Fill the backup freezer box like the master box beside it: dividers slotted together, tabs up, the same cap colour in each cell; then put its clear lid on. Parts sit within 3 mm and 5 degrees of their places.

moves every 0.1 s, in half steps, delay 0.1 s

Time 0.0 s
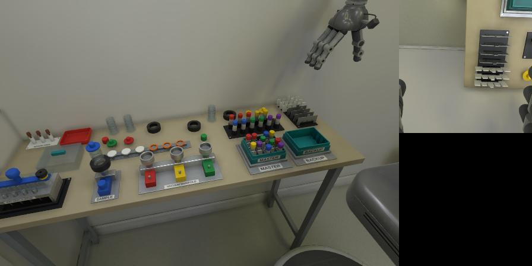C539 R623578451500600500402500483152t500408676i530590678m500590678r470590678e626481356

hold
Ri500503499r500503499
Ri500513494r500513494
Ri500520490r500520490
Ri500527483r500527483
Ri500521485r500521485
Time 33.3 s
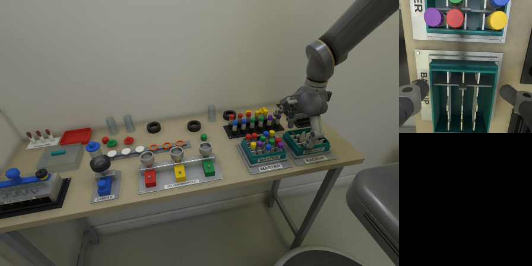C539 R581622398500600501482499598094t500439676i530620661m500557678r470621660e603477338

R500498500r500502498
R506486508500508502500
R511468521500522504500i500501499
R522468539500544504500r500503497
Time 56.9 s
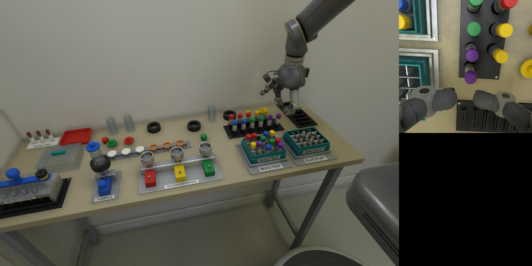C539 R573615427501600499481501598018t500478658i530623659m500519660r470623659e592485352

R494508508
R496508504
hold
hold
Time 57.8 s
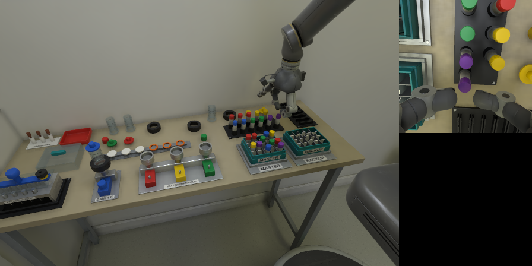C539 R572620428500600500481501598018t500478658i530623658m500519660r470622659e590487355

R500512500
R500504500
hold
hold
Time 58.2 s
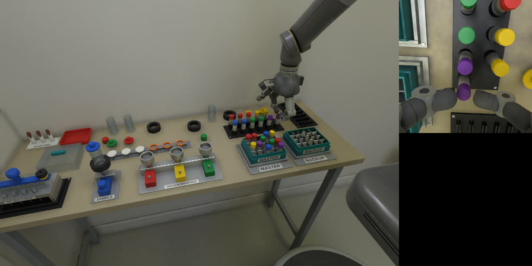C539 R572623429500600500481500598018t500478658i530623658m500519660r470622659e589489357

Rt500504500i500502498m500496500r500502498
Rt500505500m500495500
Rt500505500
Rt500504500i500502498m500495500
Rt500499499m500499499
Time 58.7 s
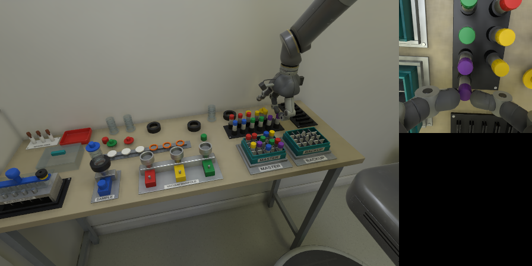C539 R572623428500600500481500598011t500482658i530623659m500516660r470621660e589489357

Rt500501498i500499500m500495497r500501499
R500498500i500496503r500496503
R500480500t500503498i500494505m500495498r500494505
R502462498i500496503r500495504
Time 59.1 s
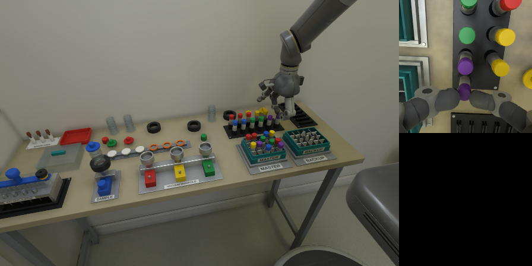C539 R572623428500600500481500598011t500481658i530617663m500515660r470619662e589489356

R509446490i500498502r500497502
R517438479i500498501r500497502
R539446452
R560462429i500498501r500496502
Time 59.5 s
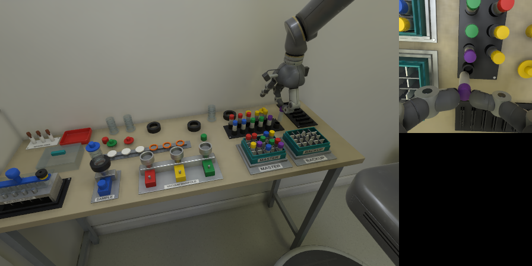C539 R574612426500600500481500598010t500481658i530611668m500515660r470612667e594483350

R571480416i500495503r500496502
R573494412i500494503r500496503
R571502412i500495503r500494503
R569504416i500495503r500496502
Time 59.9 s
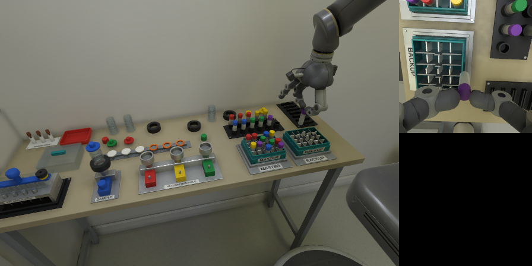C539 R588607409500600500481500598010t500481658i530607670m500515660r470608670e608475335

R556508431i500495503r500499500
R539512452i500497501r500497501
R519510477
Ri500499500
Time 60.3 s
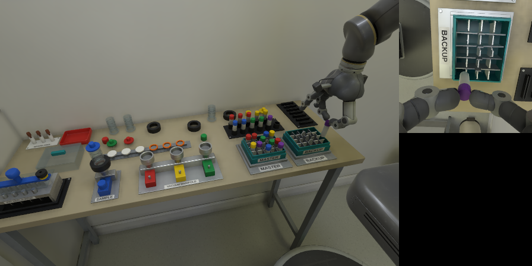C539 R600608394500600500481500598010t500481658i530601674m500515660r470603672e620472324

hold
R500500500
hold
R500502500502498498500
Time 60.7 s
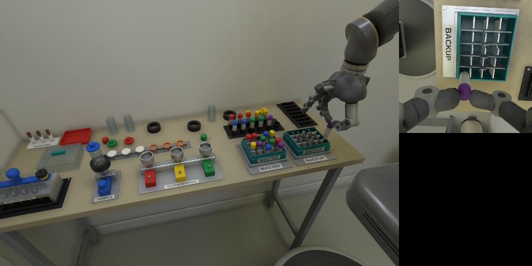C539 R601609393500600500481500598010t500481658i530600673m500515660r470600673e620472324

R500506500
R500516500502500498500
R500526500
R498534500
